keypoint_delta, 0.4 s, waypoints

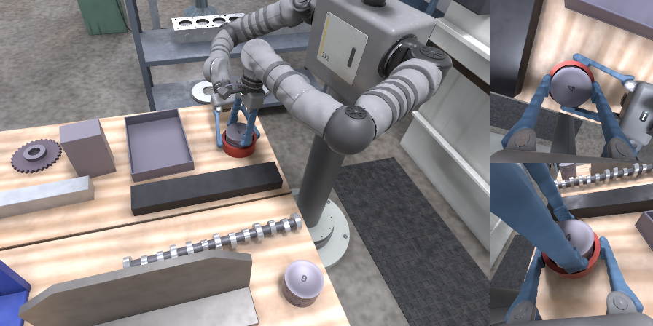R 7 717 745, 31 50 -81, -94 1 -35, 113. L 7 678 739, -19 98 -9, -43 0 90, 83. Camera 741, 3 74 67, 100 -4 0

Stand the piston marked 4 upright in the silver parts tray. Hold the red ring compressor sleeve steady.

R500500500491500497509500503 L494442499505499490496499508
